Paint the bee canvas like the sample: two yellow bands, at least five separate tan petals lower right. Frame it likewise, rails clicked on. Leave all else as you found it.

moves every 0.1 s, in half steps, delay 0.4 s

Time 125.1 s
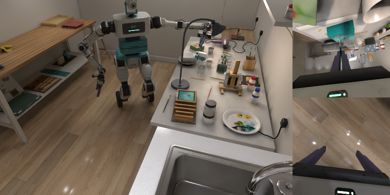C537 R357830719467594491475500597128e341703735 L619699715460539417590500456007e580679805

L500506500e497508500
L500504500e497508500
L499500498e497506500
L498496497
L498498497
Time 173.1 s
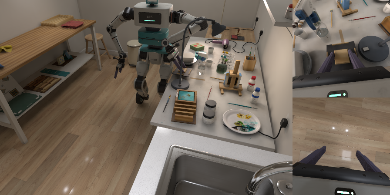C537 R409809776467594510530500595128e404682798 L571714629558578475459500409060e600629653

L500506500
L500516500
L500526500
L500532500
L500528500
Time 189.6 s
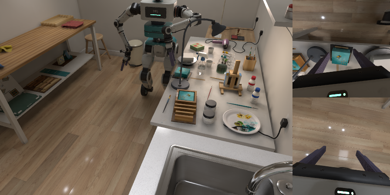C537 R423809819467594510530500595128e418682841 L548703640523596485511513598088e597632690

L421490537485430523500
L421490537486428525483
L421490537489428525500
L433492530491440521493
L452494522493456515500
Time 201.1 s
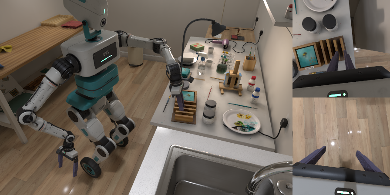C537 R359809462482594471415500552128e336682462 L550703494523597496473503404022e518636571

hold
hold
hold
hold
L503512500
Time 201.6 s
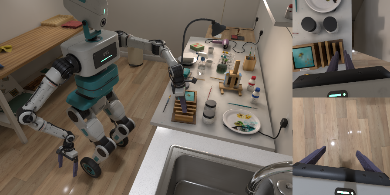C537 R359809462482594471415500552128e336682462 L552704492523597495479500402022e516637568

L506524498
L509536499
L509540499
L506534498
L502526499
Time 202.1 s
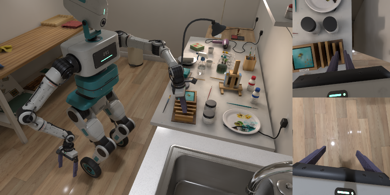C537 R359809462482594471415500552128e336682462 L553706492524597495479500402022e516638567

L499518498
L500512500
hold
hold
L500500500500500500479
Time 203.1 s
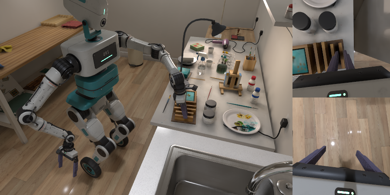C537 R359809462482594471415500552128e336682462 L554715491524597495479500402022e515643566

hold
hold
hold
hold
L497500500
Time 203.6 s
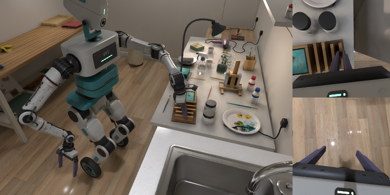C537 R359809462482594471415500552128e336682462 L554715491524597495479500402012e515643566

hold
hold
hold
L500490500
L500478500
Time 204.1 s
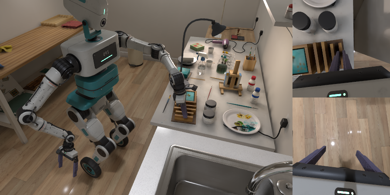C537 R359809462482594471415500552128e336682462 L554715491524597495479500402012e515643566

L500454500
L497436507
L490438527501502502500
L481454553501504502500
L473472579500506503500
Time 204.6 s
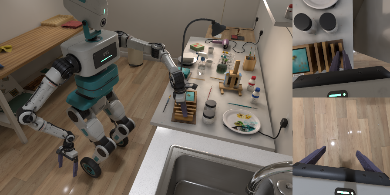C537 R359809462482594471415500552128e336682462 L554710491524597495479500402012e515640567

L465486596500506503500
L464494604501506504500
L462496606501506504500
L461494604501506504500
L461494604502506503500
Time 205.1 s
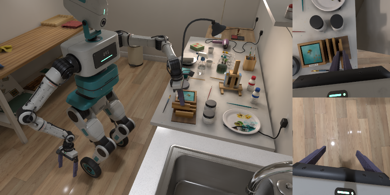C537 R359809462482594471415500552128e336682462 L548699507523597493475499403012e523635587

L462494606502506503500
L462494606501506504500
L462494606501506504500
L463496603501508504500
L466496603501508502500e454492604
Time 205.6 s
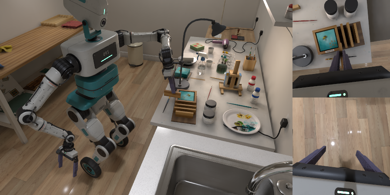C537 R359809462482594471415500552128e336682462 L539697533521597492470498405012e525635611

L469498605501506502500
L485502606501504502500
L501508608
L512512607501502502500
L518512608
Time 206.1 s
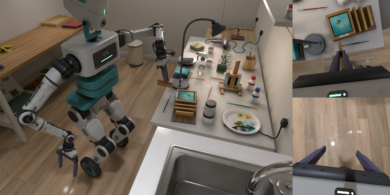C537 R359809462482594471415500552128e336682462 L529696562519598490463497407012e517634641

L521512608502502499500
L522512607
L525512605502502499500
L530512604
L546508592
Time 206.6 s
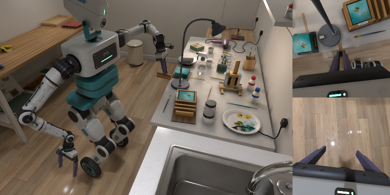C537 R359809462482594471415500552128e336682462 L531698591518598489461497408012e495636667

L566504578503500498500
L582502570502500496500
L588500565502500496500
L590498564502500496500
L590498564
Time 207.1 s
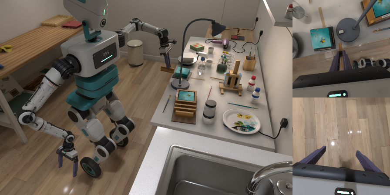C537 R359809462482594471415500552128e336682462 L543701620519598490460498408012e475636678

L589502559502498496500
L584506553
L563510536500500497500
L540510518
L522506507
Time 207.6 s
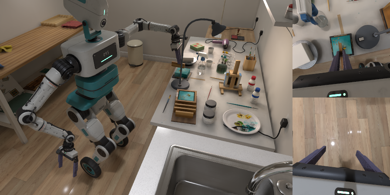C537 R359809462482594471415500552128e336682462 L565701637520597490460499408012e481635675

L507502500
hold
hold
hold
hold
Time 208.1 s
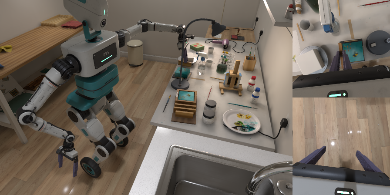C537 R359809462482594471415500552128e336682462 L577703644522597490460500408012e490636670

hold
L500506500
L500512500
L503522500499500498500
L503530500
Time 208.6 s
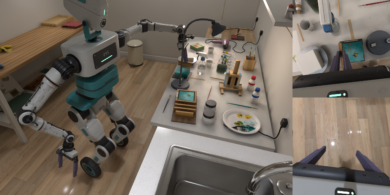C537 R359809462482594471415500552128e336682462 L577703644522597491460500408012e490636670

L502528499
L502524499
L500520500
L500514500
L499510498500502500500
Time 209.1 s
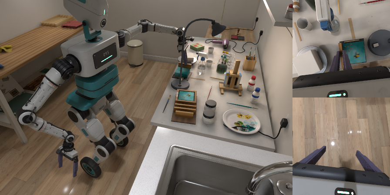C537 R359809462482594471415500552128e336682462 L577708644523597490460500408012e490636670

L499506498
L500504500
hold
hold
hold
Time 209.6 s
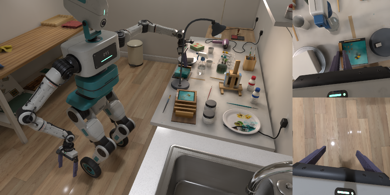C537 R359809462482594471415500552128e336682462 L577713643522597490460500408012e490637670

hold
hold
L500502500
L500504500
L500504500
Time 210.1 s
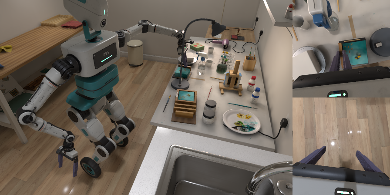C537 R359809462482594471415500552128e336682462 L577713643522597490460500408012e490637670

L500504500
hold
hold
hold
hold
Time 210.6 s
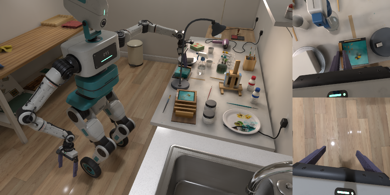C537 R359809462482594471415500552128e336682462 L577714643523597490460500408012e490637670

L499502498
hold
L500502500500500500508
hold
L500500500500500500510
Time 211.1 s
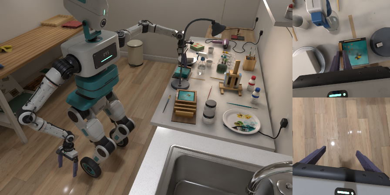C537 R359809462482594471415500552128e336682462 L577714643522597490460500408012e490637670

L500500500500500500509
hold
L500496500
L498494501502500503500
L499494508505500511500
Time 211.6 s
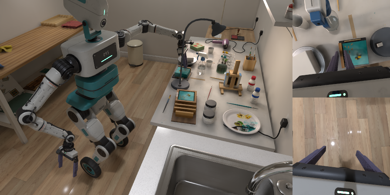C537 R359809462482594471415500552128e336682462 L577715643523597490460500408022e490637670

L499496513508500519500
L498500518510500525500
L497504520511500526500
L495506513510500520500
L497508507505500511500
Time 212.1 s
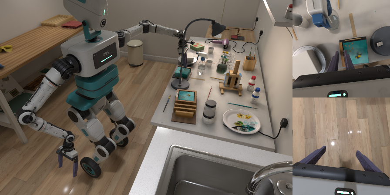C537 R359809462482594471415500552128e336682462 L577713645515599493460500408021e494638667

L498508504
hold
hold
L501506502
hold
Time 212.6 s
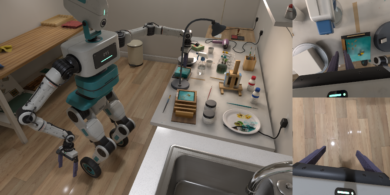C537 R359809462482594471415500552128e336682462 L576715648500600499460499409021e502639660

hold
L500510500
L500514500
L498520501
L500528503
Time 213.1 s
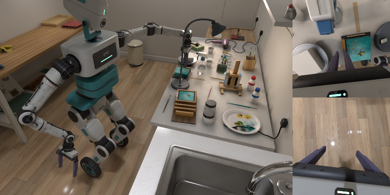C537 R359809462482594471415500552128e336682462 L576715648500600499460499409021e503639660

L500530503
L500534503
hold
hold
L500526503
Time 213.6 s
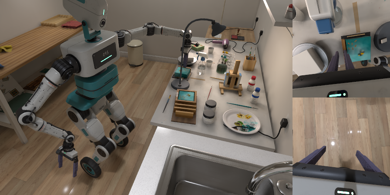C537 R359809462483594471415500552128e336682462 L576715648500600499460499409021e503639660

L500516503
L498494501
L493470497
L478452483502498496500
L457454467503498493500
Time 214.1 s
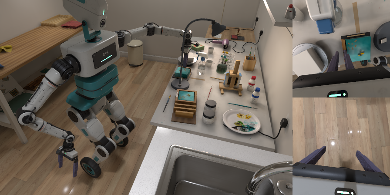C537 R359810462483594471415500552128e336682462 L576715648500600498460498409021e503640660

L436468452503498493500
L424476441501496494500
L416482437500496493500
L415484436500496493500
L415482436501496494500
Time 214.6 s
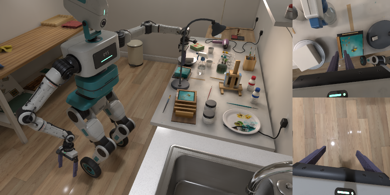C537 R359809462482594471415500552128e336682462 L567706641504600501461503408021e494637667

L415482436501498494500
L418484433501498494500e481502511
L423486430499496496500e498506504
L438492419498498497500
L454498408
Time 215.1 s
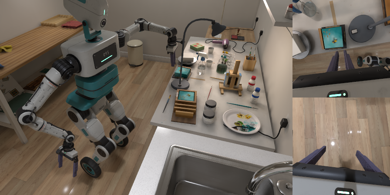C537 R359809462482594471415500552128e336682462 L547701626511599503464507407021e484635674

L467504398498500501500
L476504394
L478504393500498500500
L483506394499498498500e587506416
L501506394e578500410
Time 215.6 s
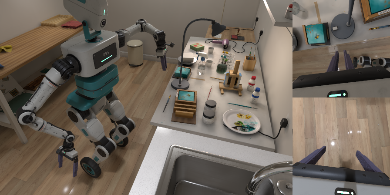C537 R359809462482594471415500552128e336682462 L530698604515599503466508406021e487636672

L516504395497498500500e567506408
L527506397494496499500e556506406
L534506397e545506409
L537504397496498498500
L536506396496496498500
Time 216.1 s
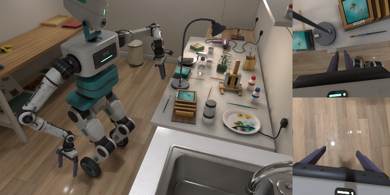C537 R359809462482594471415500552128e336682462 L527700575516599503467508406021e511638650

L537506397496496498500
L537506397496498498500
L539506396495498496500
L539506396495496496500
L538506399495496496500
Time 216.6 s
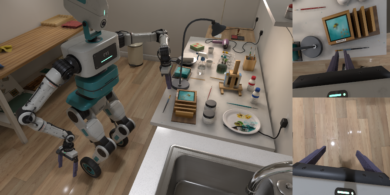C537 R359809462482594471415500552128e336682462 L536701546517599501471506405021e523640623

L541506402495496496500
L541506407493494493500
L538506416491494491500
L532504438494496492500
L523504459495496493500
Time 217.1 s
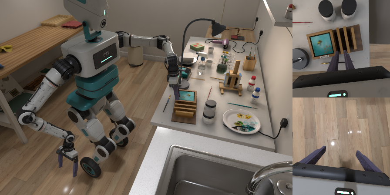C537 R359809462482594471415500552128e336682462 L546703518518598499474504403021e525641596

L513502481
hold
hold
hold
hold
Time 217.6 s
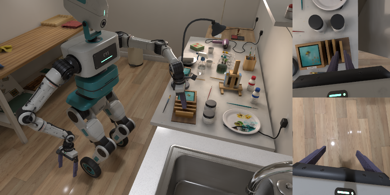C537 R359809462482594471415500552128e336682462 L554704500523597496479501402021e520641576

hold
hold
L504512499
L507524500
L509536499
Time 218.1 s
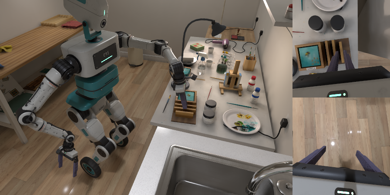C537 R359809462482594471415500552128e336682462 L554704500524597495479500402021e520641577

L510538497
L506534498
L502526499
L500516500
L500510500
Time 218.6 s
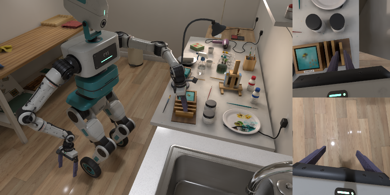C537 R359809462482594471415500552128e336682462 L555710500523597495479500402021e520643576

L500506500
L500502500
hold
L500500500500500500479
hold
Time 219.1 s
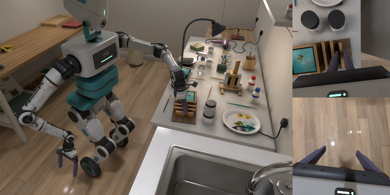C537 R359809462482594471415500552128e336682462 L556715500524597495479500402021e519646575

hold
hold
hold
hold
hold
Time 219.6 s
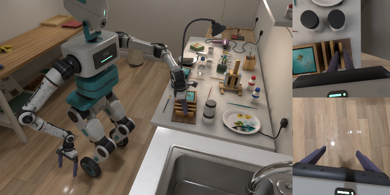C537 R359809462482594471415500552128e336682462 L556715500524597495479500402013e519646575

hold
L500490500
L500478500
L501454502
L499438506
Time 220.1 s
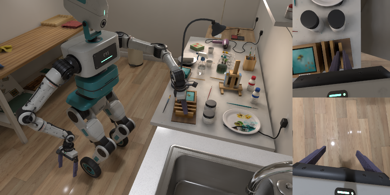C537 R359809462482594471415500552128e336682462 L556715500524597495479500402012e519646575

L490438524500502500500
L480450548
L472470574501504502500
L465484592502506503500
L460492599
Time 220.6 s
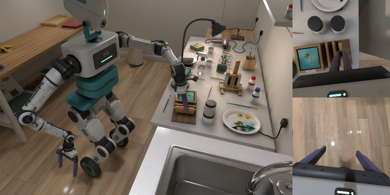C537 R359809462482594471415500552128e336682462 L555703502524597495478500402012e521641579

L460494602502504503500
L460494602502506503500e499492606
L460492602502506503500
L458492603502504503500
L460492602502504503500
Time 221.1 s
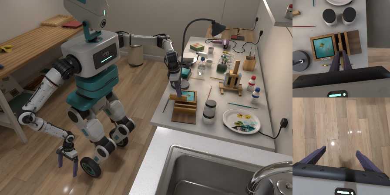C537 R359809462482594471415500552128e336682462 L547698523523597494475500403012e525639599

L459494601502506503500
L462494601502506503500
L467496602502504503500
L476500603501504502500
L488508604500504503500
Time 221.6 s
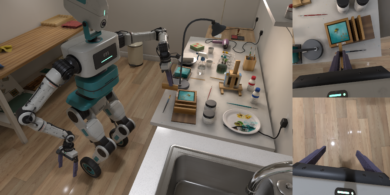C537 R359809462482594471415500552128e336682462 L536696551522597493470500405012e522638628

L503514604
L511516605498502501500
L513516604498502501500
L515516600498502501500
L522516593497502500500
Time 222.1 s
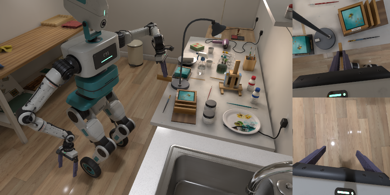C537 R359809462482594471415500552128e336682462 L530696579520598492466500406012e507638656

L540510570499502498500
L561506545
L579506527503502498500
L585508523504504495500
L586508520
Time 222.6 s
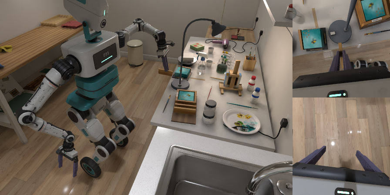C537 R359809462483594471415500552128e336682462 L536700607520597489464497407012e479635676

L583508520502504496500
L565506515
L541504510
L521502505500500497500
hold
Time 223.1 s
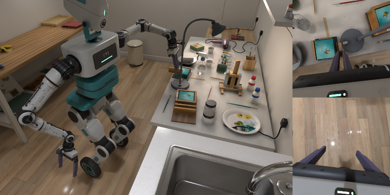C537 R359809462482594471415500552128e336682462 L559702614521597490461499408012e489636671

hold
hold
hold
hold
hold
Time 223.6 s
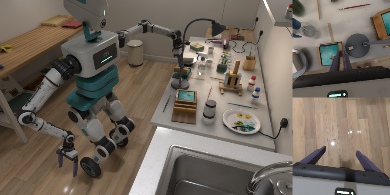C537 R359809462482594471415500552128e336682462 L565703615522597491460500408012e491637669

L500506500
L500512500
L500522500
L499530498500502500500
L499530498
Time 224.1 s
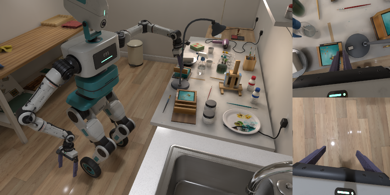C537 R359809462482594471415500552128e336682462 L564704615522597491460500408012e491637669

L500524500
L501518502
L501516502
L500510500
L500506500
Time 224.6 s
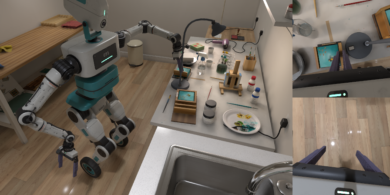C537 R359809462482594471415500552128e336682462 L564710615522597490459500409012e491637669

hold
hold
hold
hold
L501500502
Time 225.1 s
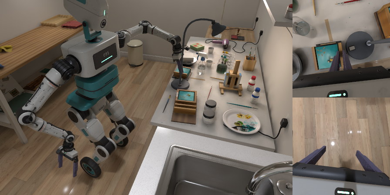C537 R359809462482594471415500552128e336682462 L564713615522597490460500409012e492638669

L501502502
L500506500
L500506500
L500506500
hold
